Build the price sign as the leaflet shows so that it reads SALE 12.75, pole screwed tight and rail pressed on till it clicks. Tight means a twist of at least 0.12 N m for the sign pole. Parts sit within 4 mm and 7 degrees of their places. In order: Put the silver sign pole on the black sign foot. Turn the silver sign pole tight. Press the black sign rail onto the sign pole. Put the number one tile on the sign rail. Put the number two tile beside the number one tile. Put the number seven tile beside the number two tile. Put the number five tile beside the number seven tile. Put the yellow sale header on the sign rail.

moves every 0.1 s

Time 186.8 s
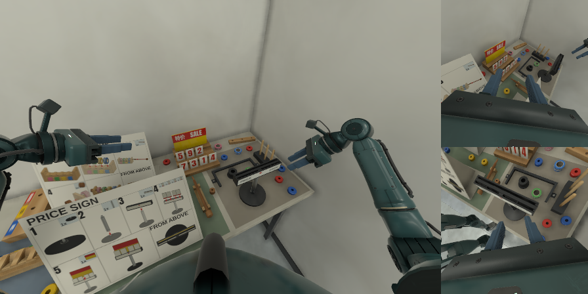C540 R564597346444581518540507592042e603587270 L430563335552548571581500441050e386588244

B512503524
B520505541
B526507554
B530508564
B532508568
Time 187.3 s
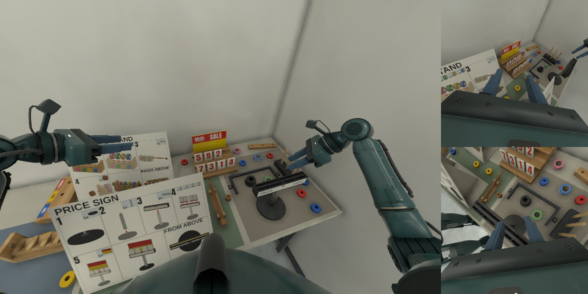C540 R564597346444581518540507592042e603587270 L430562335551548571581500441050e386588244

B532508568
B530508563
B526507553
B519505540
B511502523
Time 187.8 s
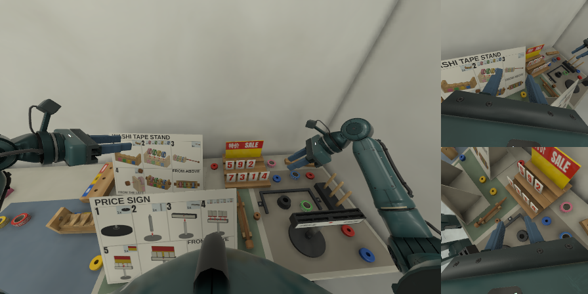C540 R564597346444581517540508592042e604587270 L430563335552548571581500441050e386588243

hold
hold
hold
hold
hold
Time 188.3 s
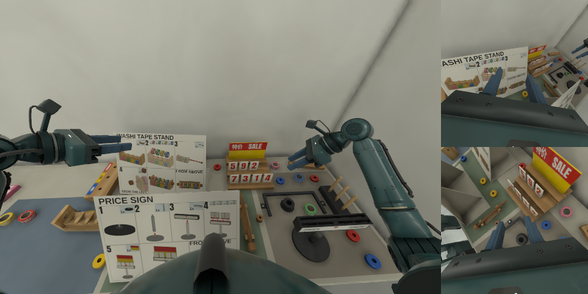C540 R564597346444581518540507592042e603587270 L430563335552548571581500441050e386588244

hold
hold
R492503509499495500500
R484508519498490499500
R478517524499486499500
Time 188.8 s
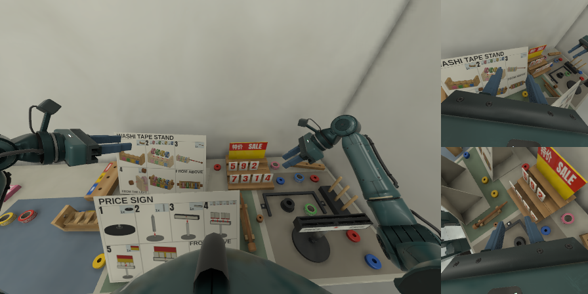C540 R561599350443581512533509594042e600586276 L430562335552548571581500441050e386588244

R476524524501484500500
R476531522502485500500
R476535520503486501500
R477538517504487501500
R479537513505489501500
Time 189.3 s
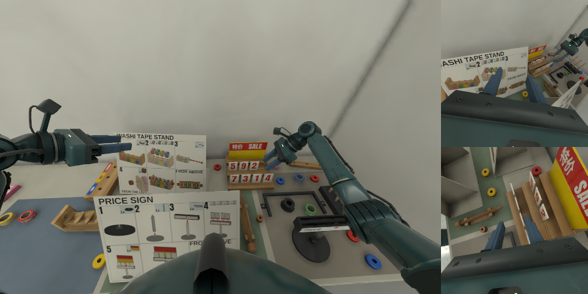C540 R547617362441581498504505600042e588584288 L430563335551548571581500441050e386588244

R484532509505492501500
R489525507504494501500
R494514504
R497504501501499500500
R500500500
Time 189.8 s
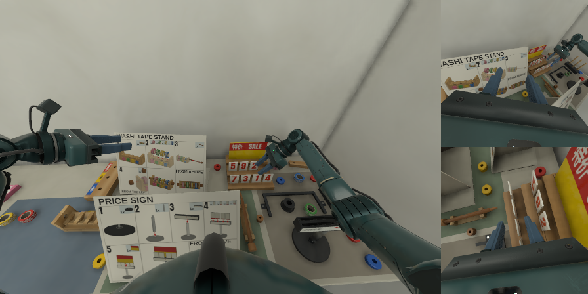C540 R542626365440580497496500600042e582584291 L430563335552548571581500441050e386588244

hold
R501502500500501500480
R500511500
R499520500
R499523500
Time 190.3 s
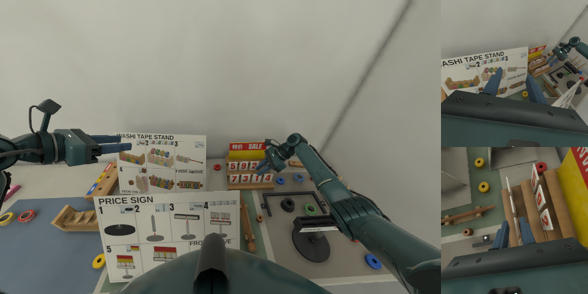C540 R542632365440580498497500600022e581585291 L430562335552548571581500441050e386588244

R499522500
R499520500
R500518500
R500511500
R500504500
